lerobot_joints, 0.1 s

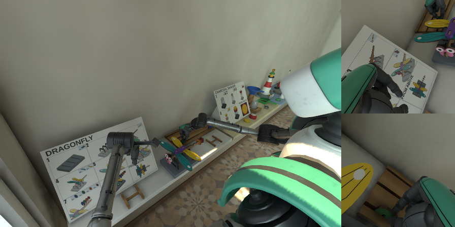R joints 40 30 -46 87 21 -67 41, 580 -153 848, 0 -1 -100, 100 -1 0, 0, tips 15 36 125, 16 54 126, 7 44 74, -10 40 66, -21 39 59. L joints 41 63 -36 112 71 -65 0, 486 230 992, 0 0 -100, -81 59 0, 6, tips 15 -32 124, 15 -62 126, 6 -44 74, -10 -40 66, -21 -39 60. Torso joints 312. Base. Camera 54 424 1498, 65 -56 -51, -63 -77 4
{"right_j1.pos": 39.8, "right_j2.pos": 29.5, "right_j3.pos": -45.8, "right_j4.pos": 87.2, "right_j5.pos": 20.9, "right_j6.pos": -66.7, "right_j7.pos": 41.2, "right_grip.pos": 0, "right_thumb_x.pos": 14.9, "right_thumb_y.pos": 36.2, "right_thumb_z.pos": 124.7, "right_index_x.pos": 16.2, "right_index_y.pos": 54.1, "right_index_z.pos": 125.7, "right_middle_x.pos": 6.6, "right_middle_y.pos": 43.7, "right_middle_z.pos": 73.7, "right_ring_x.pos": -10.2, "right_ring_y.pos": 40.3, "right_ring_z.pos": 66.0, "right_little_x.pos": -21.3, "right_little_y.pos": 39.0, "right_little_z.pos": 59.5, "left_j1.pos": 40.5, "left_j2.pos": 63.2, "left_j3.pos": -36.0, "left_j4.pos": 112.3, "left_j5.pos": 71.5, "left_j6.pos": -64.8, "left_j7.pos": 0.3, "left_grip.pos": 6, "left_thumb_x.pos": 15.1, "left_thumb_y.pos": -32.0, "left_thumb_z.pos": 124.1, "left_index_x.pos": 15.4, "left_index_y.pos": -61.5, "left_index_z.pos": 125.6, "left_middle_x.pos": 6.3, "left_middle_y.pos": -43.7, "left_middle_z.pos": 74.1, "left_ring_x.pos": -9.8, "left_ring_y.pos": -40.2, "left_ring_z.pos": 65.8, "left_little_x.pos": -21.5, "left_little_y.pos": -39.4, "left_little_z.pos": 59.5, "t1.pos": 312.0, "forward.pos": 0.0, "left.pos": 0.0, "turn_left.pos": 0.0}

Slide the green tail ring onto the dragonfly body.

{"right_j1.pos": 39.9, "right_j2.pos": 29.5, "right_j3.pos": -45.7, "right_j4.pos": 87.3, "right_j5.pos": 20.9, "right_j6.pos": -66.9, "right_j7.pos": 41.2, "right_grip.pos": 0, "right_thumb_x.pos": 15.9, "right_thumb_y.pos": 47.2, "right_thumb_z.pos": 120.7, "right_index_x.pos": 18.2, "right_index_y.pos": 45.1, "right_index_z.pos": 121.7, "right_middle_x.pos": 6.6, "right_middle_y.pos": 43.7, "right_middle_z.pos": 70.7, "right_ring_x.pos": -10.2, "right_ring_y.pos": 40.3, "right_ring_z.pos": 63.0, "right_little_x.pos": -20.3, "right_little_y.pos": 39.0, "right_little_z.pos": 56.5, "left_j1.pos": 40.5, "left_j2.pos": 63.2, "left_j3.pos": -36.0, "left_j4.pos": 112.3, "left_j5.pos": 71.5, "left_j6.pos": -64.8, "left_j7.pos": 0.3, "left_grip.pos": 6, "left_thumb_x.pos": 15.3, "left_thumb_y.pos": -32.0, "left_thumb_z.pos": 124.1, "left_index_x.pos": 15.2, "left_index_y.pos": -61.9, "left_index_z.pos": 125.3, "left_middle_x.pos": 6.2, "left_middle_y.pos": -43.4, "left_middle_z.pos": 74.3, "left_ring_x.pos": -9.9, "left_ring_y.pos": -40.2, "left_ring_z.pos": 65.9, "left_little_x.pos": -21.1, "left_little_y.pos": -39.0, "left_little_z.pos": 60.0, "t1.pos": 311.9, "forward.pos": 0.0, "left.pos": 0.0, "turn_left.pos": 0.0}
